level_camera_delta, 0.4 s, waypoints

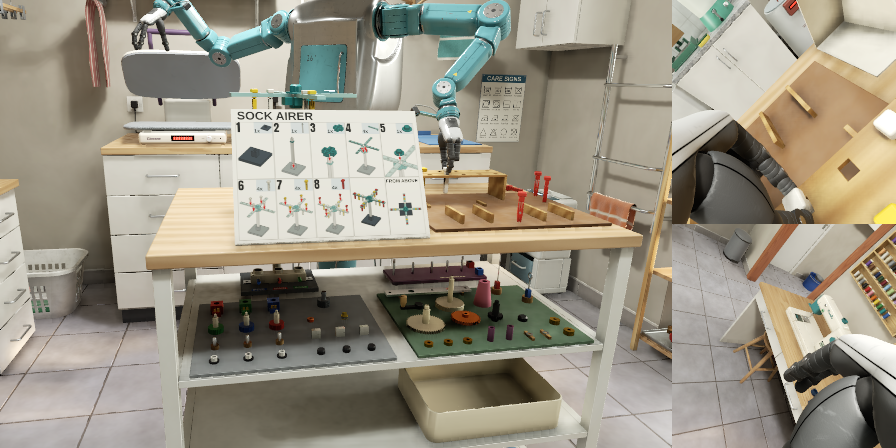R -658 -104 1927, 0 100 0, -59 0 -81, 96, tips 15 -12 123, 21 106 124, 4 106 125. L 317 224 1413, 0 100 2, -18 -2 98, 7, tips 16 -30 124, 16 -60 125, 7 -45 63. Base. Camera 1208, 1 27 96, 100 -2 0

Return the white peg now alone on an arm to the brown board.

R500500500 L500506500500500500493t500491498i501510497m500500500 B500500500
